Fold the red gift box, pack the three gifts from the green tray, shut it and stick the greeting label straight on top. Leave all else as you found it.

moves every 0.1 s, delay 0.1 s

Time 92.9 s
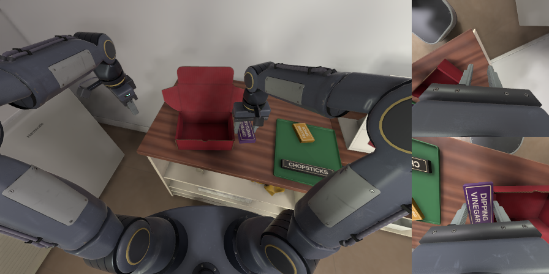C555 R527622349501600500400501495057e555530283 L429607360500600509430493572033e420532278 E500555

R451500517
R450500518500502500500
R450501517500503501500
R450501517
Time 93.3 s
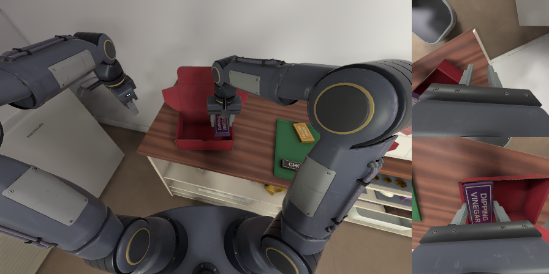C555 R506622356500600500400500499057e541534293 L429607360500600509430493572033e420532278 E500555

R450502515501502500500
R455506511
R464509506500501501500
R480506502
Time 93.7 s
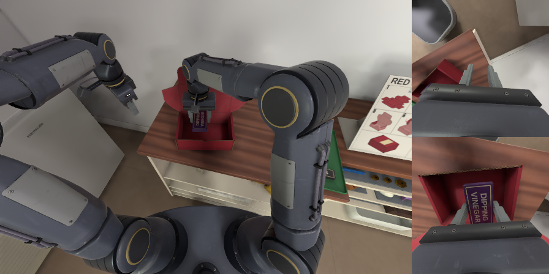C555 R489624361501600500400501501057e531539299 L429607360500600509430493572033e421532278 E500555

R493502500
R501499499501500500500
hold
hold
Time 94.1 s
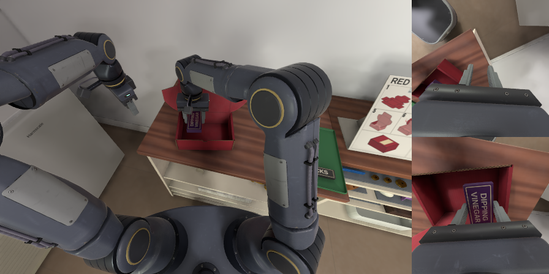C555 R485626362500600500400500501057e527541301 L429607360500600509430493572033e420532278 E500555

hold
hold
hold
R502499499 L502499498
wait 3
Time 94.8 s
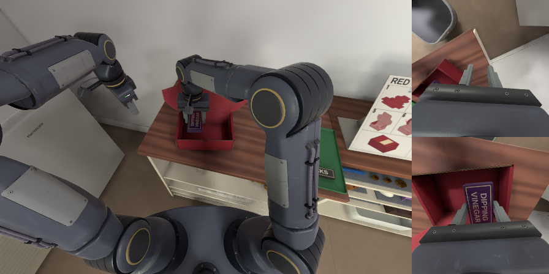C555 R485625362500600500400500501057e527541301 L429607359500600509430493572033e420532277 E500555

R501518499
R500536499
R500543500 L501499500
R501538500
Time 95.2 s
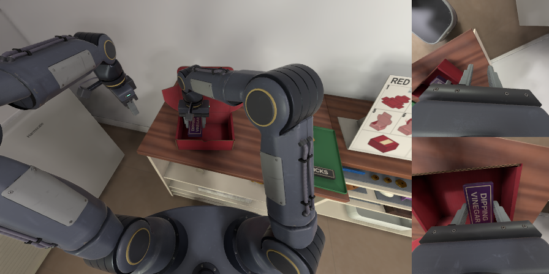C555 R485638362500600500400500501057e525544304 L429607359500600509430493572033e421532277 E500555

R501531499
R501523499500500500512
R501512499
hold
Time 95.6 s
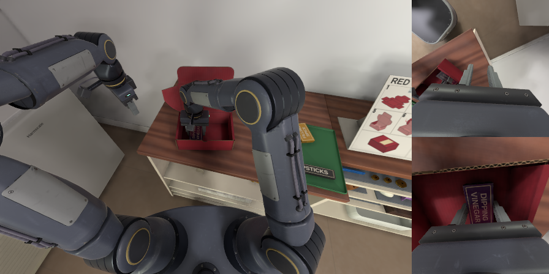C555 R485648362501600500400501501063e523547308 L429606359500600509430493572033e421532278 E500555

R501500499
hold
hold
R500477499
R501456499500500500503
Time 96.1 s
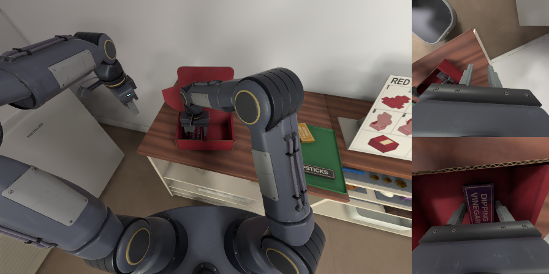C555 R485648362501600500400501501069e523547308 L429607359500600509430493572033e421532278 E500555

R508447499
R518455498
R532470497
R545485497500499500500
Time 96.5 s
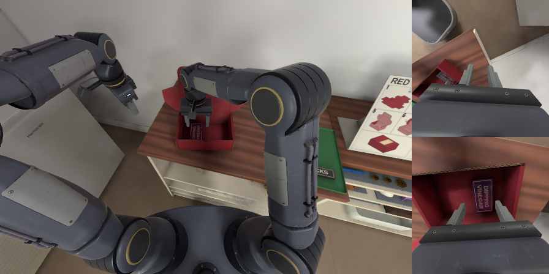C555 R490628362500600500400500501072e532539300 L429607359500600509430493572033e421532278 E500555

R552493497
R553497497500499500500
R553498497500499500500
R553498497500499500500
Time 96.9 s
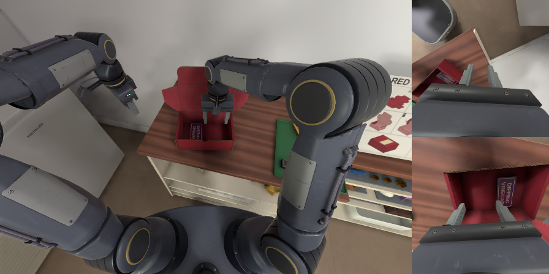C555 R509625361500600500400500500072e542536296 L429606359500600509430493572033e420532278 E500555

R553498496
R551498496500499500500
R552498497
R553498497500499499500
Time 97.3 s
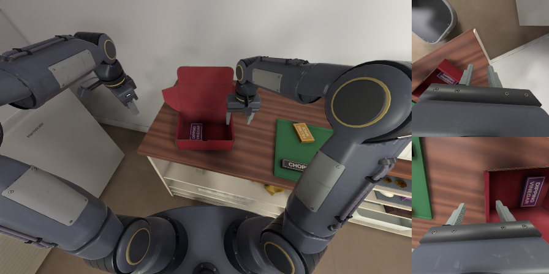C555 R534625359500600500400500498072e556533290 L429606359500600509430493572033e420532278 E500555

R552498497500499499500
R551498496500499500500
R551498496500499500500
R552498497
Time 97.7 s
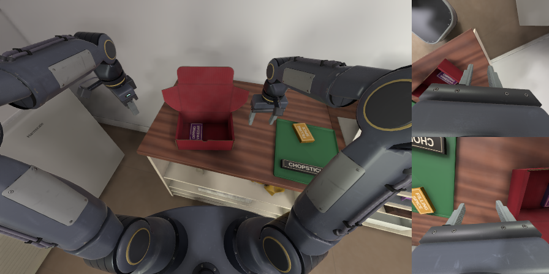C555 R553624359500600500400500497072e562533287 L429606359500600509430493572033e420532278 E500555

R553499498500499499500
R552501498
R552505501500498500500e507505508
R550510504500498500500
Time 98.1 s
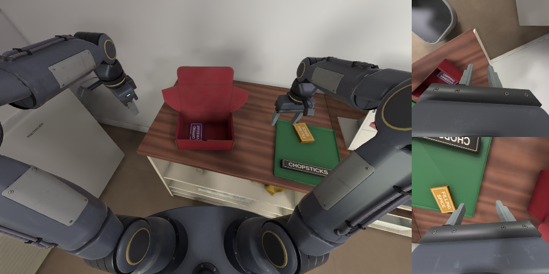C555 R575624358500600500400500495072e568534286 L429606360500600509430493572033e420532278 E500555

R547516508500498499500
R545519510500498499500
R541519511500498500500
R534516509501498500500
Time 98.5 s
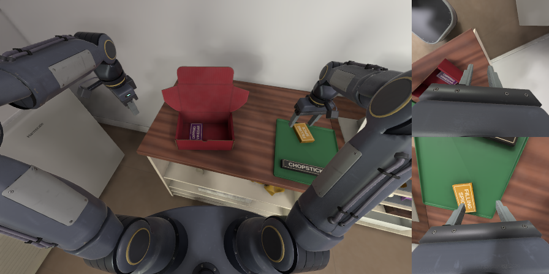C555 R596630361500600500400500492072e572539294 L429606360500600509430493572033e420532278 E500555

R520509505
R506502501
hold
hold
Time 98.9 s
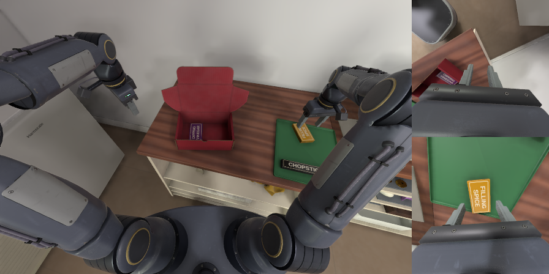C555 R605635364500600500400500490072e575543299 L429606359500600509430493572033e420532278 E500555

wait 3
R499499499
R498499499
hold
hold
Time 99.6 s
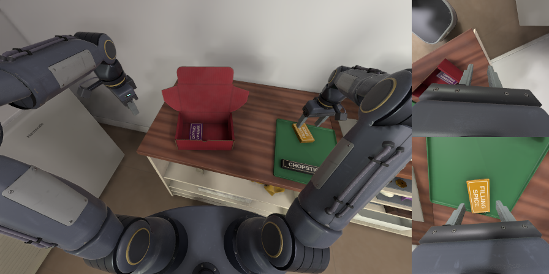C555 R605635364500600500400500491072e575543299 L429606359500600509430493572033e420532278 E500555

hold
R501514497
R502528496499500500500
R501531496
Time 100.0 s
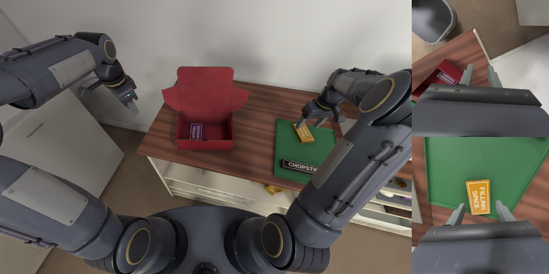C555 R605639363500600500400500491072e575543300 L429606360500600509430493572033e420532278 E500555

R500524498
R500512499
R500504499
hold
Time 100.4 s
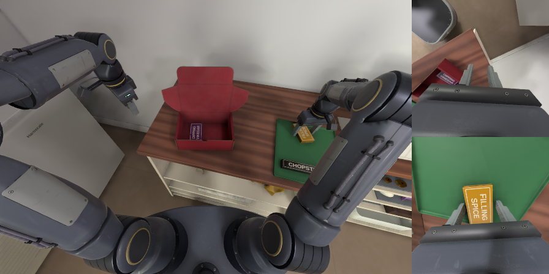C555 R605647363500600499400500491072e576546303 L429606359500600509430493572033e420532278 E500555

R500499499500501500497
hold
hold
R500499499500500500497
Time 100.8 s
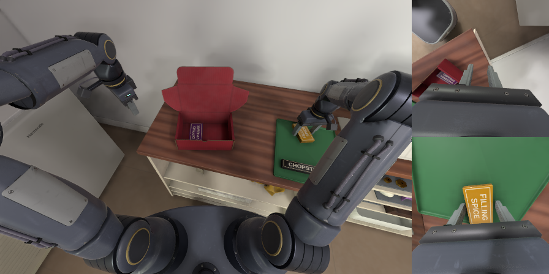C555 R605647363500600499400500491069e576546303 L429606359500600509430493572033e420532278 E500555

hold
R500499499500500500497
hold
R499499499501500500497
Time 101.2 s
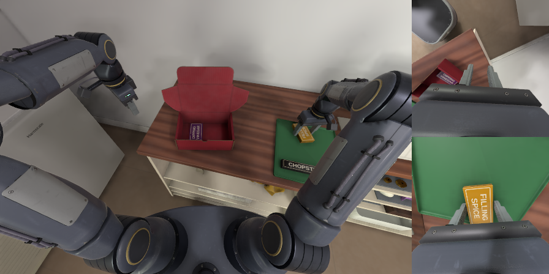C555 R605647363500600499400500491063e576546304 L429606359500600509430493572033e420532278 E500555

hold
R500499499500500500497
hold
R500499499500500499497
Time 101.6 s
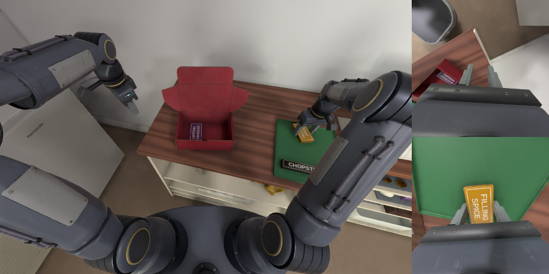C555 R605647363500600500400500491058e576546303 L429606359500600509430493572033e420532278 E500555

hold
hold
R499496500
R497478499
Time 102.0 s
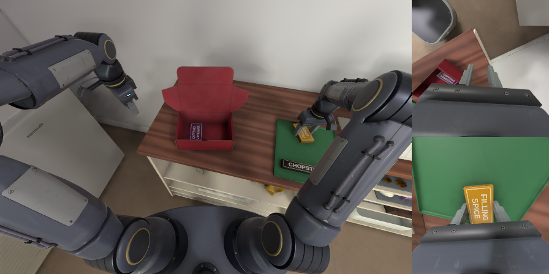C555 R605647363501600500400501492057e576546303 L429606359500600509430493572033e420532278 E500555

R492459498
R477458495500501500500
R461468492500502501500
R450478491500503501500
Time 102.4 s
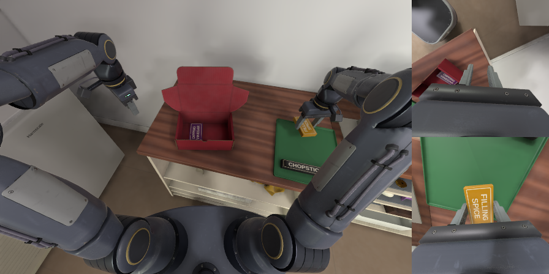C555 R596632361500600500400500493057e572539294 L429606359500600509430493572033e420532278 E500555

R449484490500503500500
R448486490500503500500
R447485490500503500500
R448486490499503500500
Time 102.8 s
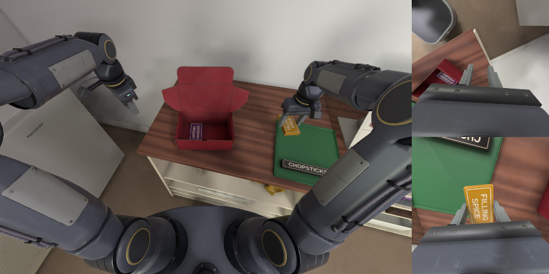C555 R577626358501600500400501497057e568535288 L429606360500600509430493572033e420532278 E500555

R447488492499503501500
R447492496500502501500
R446495501
R446498504500501500500
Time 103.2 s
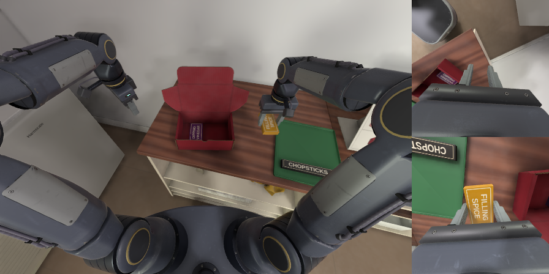C555 R552622356500600500400500500057e562532285 L429606360500600509430493572033e420532278 E500555

R445500507
R446500508
R445501508
R446501507e470505516
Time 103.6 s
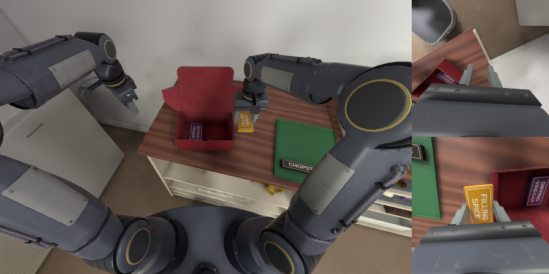C555 R531622359501600500400501501057e555533289 L429606360500600509430493572033e420532278 E500555

R447503507e468507515
R453506505
R461509502
R478506500
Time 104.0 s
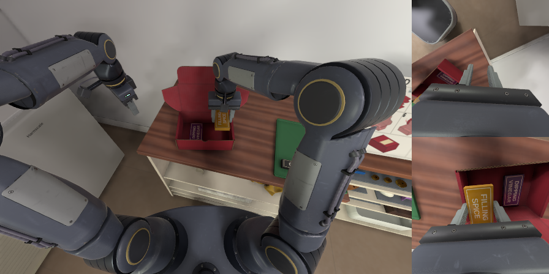C555 R508625361501600500400501501057e540536297 L429606359500600509430493572033e421532277 E500555

R494502500
hold
hold
hold
hold
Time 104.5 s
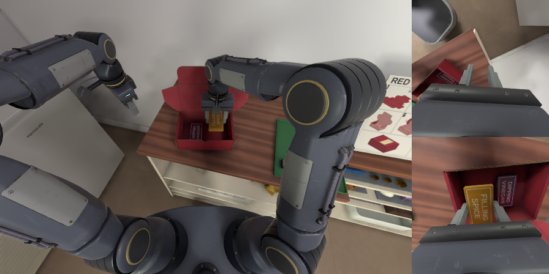C555 R506625362500600500400500501057e539536297 L429606359500600509430493572033e420532278 E500555

hold
R502499499
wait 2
R501500499
hold
R501502499
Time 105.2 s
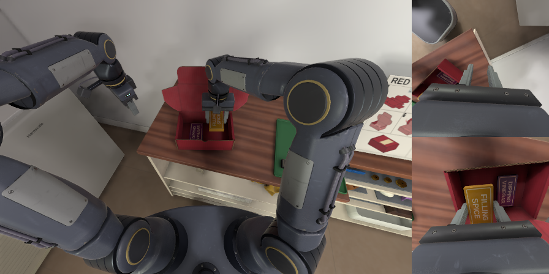C555 R507625362500600500400500501057e539536297 L429606359500600509430493572033e420532278 E500555

R501517499500501500500
R501534499
R501541499
R500540498
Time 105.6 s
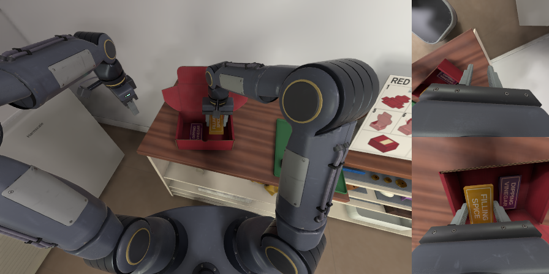C555 R507635362501600499400501502057e537539301 L429606359500600509430493572033e420532278 E500555

R500532498
R501523499500500500512
R501512499
hold
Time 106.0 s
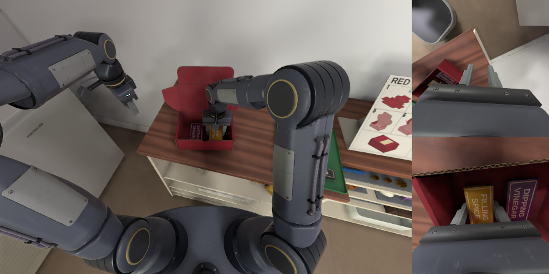C555 R507647361501600499400501502057e535542305 L429606359500600509430493572033e420532277 E500555

hold
hold
hold
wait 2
R500477500
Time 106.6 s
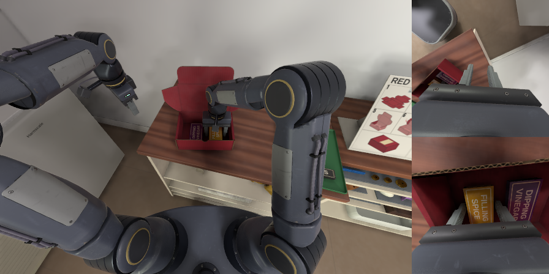C555 R507648361501600499400501502069e535542306 L429606359500600509430493572033e420532278 E500555

R500456500
R503446498501499501500
R508449495500498500497
R521462487500493500500
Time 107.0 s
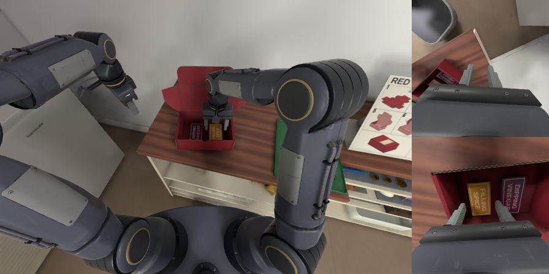C555 R508631361500600500400500501069e540536297 L429606359500600509430493572033e421532278 E500555

R533477479500489500500
R543489474500486500500
R545497472499485500497
R546500472499485500500
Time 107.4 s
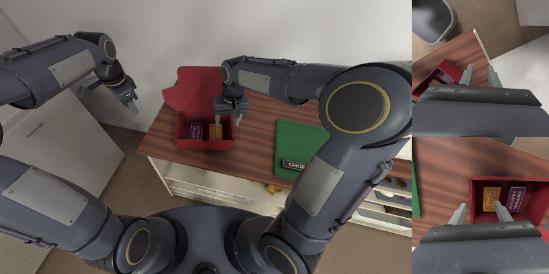C555 R519622354500600500401500487066e550532289 L429606359500600509430493572033e420532278 E500555

R545500473500485500497
R546501472500485499500
R546501471500485499497
R545500472500485500500
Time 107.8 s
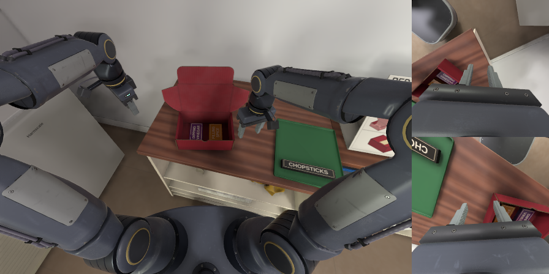C555 R541623341500600500407500463057e567530273 L429606360500600509430493572033e420532278 E500555

R545500473500485500497
R545500473499485499500
R545501473499485499497
R545502474500484499500
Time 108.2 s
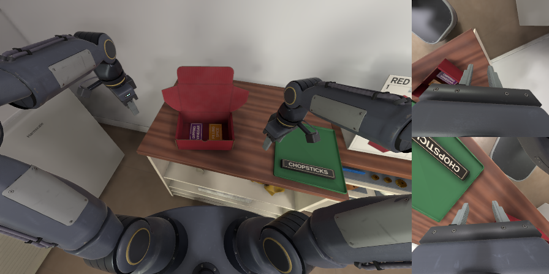C555 R560623330500600500418500443051e575531259 L429606360500600509430493572033e420532278 E500555

R543503476500483500500
R537506482500483500500
R531509489500482499500
R527511494500482499500
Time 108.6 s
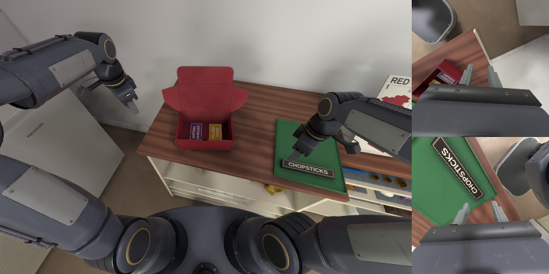C555 R577625321499600500434500425051e577532251 L429606360500600509430493572033e420532278 E500555

R526512496500481499497
R523512498500482499500
R522512498500482500500
R522512498500482500500
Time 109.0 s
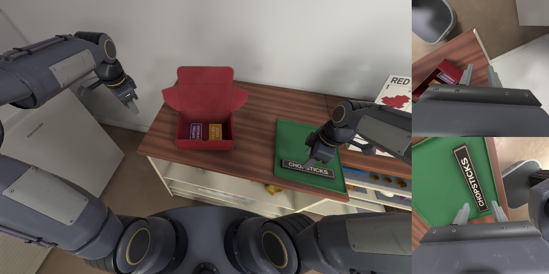C555 R588630320500600500457500410050e576531255 L429606360500600509430493572033e420532278 E500555

R521512499500483500500
R513507499500489499500
R505502499
hold
